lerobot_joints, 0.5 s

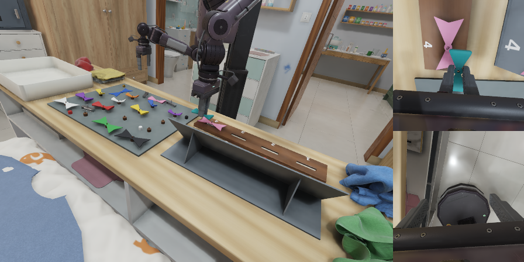R joints 5 0 -19 107 5 -112 30, 442 -110 835, 0 0 -100, -26 -96 0, 110. L joints 56 134 -103 126 -46 -1 42, 104 510 851, 0 0 -100, 59 81 0, 14. Torso joints 727. Base. Camera 184 1130 1157, -9 -84 -53, -99 3 12
{"right_j1.pos": 5.1, "right_j2.pos": 0.0, "right_j3.pos": -18.7, "right_j4.pos": 106.7, "right_j5.pos": 4.7, "right_j6.pos": -111.6, "right_j7.pos": 29.5, "right_grip.pos": 100, "left_j1.pos": 56.3, "left_j2.pos": 134.4, "left_j3.pos": -102.8, "left_j4.pos": 126.0, "left_j5.pos": -46.4, "left_j6.pos": -1.1, "left_j7.pos": 42.1, "left_grip.pos": 13, "t1.pos": 727.4, "forward.pos": 0.0, "left.pos": 0.0, "turn_left.pos": 0.0}

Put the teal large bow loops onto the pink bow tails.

{"right_j1.pos": 5.3, "right_j2.pos": 0.0, "right_j3.pos": -18.8, "right_j4.pos": 106.7, "right_j5.pos": 4.7, "right_j6.pos": -111.8, "right_j7.pos": 29.6, "right_grip.pos": 100, "left_j1.pos": 56.2, "left_j2.pos": 139.4, "left_j3.pos": -109.4, "left_j4.pos": 125.7, "left_j5.pos": -41.7, "left_j6.pos": -0.9, "left_j7.pos": 35.7, "left_grip.pos": 8, "t1.pos": 726.4, "forward.pos": 0.0, "left.pos": -0.3, "turn_left.pos": 0.0}
